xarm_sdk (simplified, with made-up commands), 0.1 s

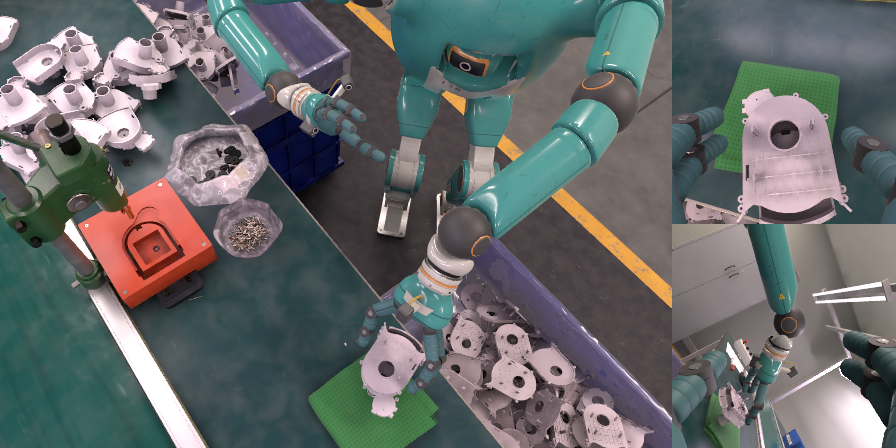R 441 -207 210, 62 73 30, 8 -44 89, 88, tips 0 -53 146, 12 52 147, -12 52 147. L 773 -123 107, 60 -30 -74, -56 -82 -13, 88, tips 0 53 146, 12 -52 147, -12 -52 147. Camera 1014 -185 958, -48 -6 -88, -14 99 2
right.set_servo_cartesian([440.6, -207.2, 209.9, 71.4, -19.2, 145.9])
right.set_gripper_position(590)
right.move_thumb(0.0, -52.9, 145.7)
right.move_index(11.5, 51.9, 147.1)
right.move_middle(-11.5, 51.6, 147.0)
left.set_servo_cartesian([772.9, -122.6, 106.9, -170.2, -41.3, -41.1])
left.set_gripper_position(593)
left.move_thumb(0.0, 53.1, 146.0)
left.move_index(11.5, -52.4, 146.6)
left.move_middle(-11.5, -51.6, 147.1)

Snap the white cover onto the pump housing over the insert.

right.set_servo_cartesian([440.5, -207.1, 210.0, 71.4, -19.2, 145.9])
right.set_gripper_position(597)
right.move_thumb(0.0, -53.8, 145.6)
right.move_index(11.5, 52.3, 147.1)
right.move_middle(-11.5, 51.9, 147.0)
left.set_servo_cartesian([771.2, -122.6, 107.6, -169.9, -41.3, -41.7])
left.set_gripper_position(595)
left.move_thumb(0.0, 53.3, 146.0)
left.move_index(11.5, -52.6, 146.7)
left.move_middle(-11.5, -51.9, 147.0)
